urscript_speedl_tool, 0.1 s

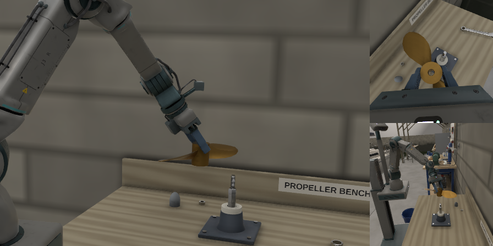R 52 282 1296, 55 81 20, 35 -1 -93, 48. Camera 1337, 0 17 99, 100 -3 0

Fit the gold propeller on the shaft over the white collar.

speedl(in_tool([0.062, 0.047, 0.017, -0.01, -0.02, 0.08]), a=5)
rq_move(169)
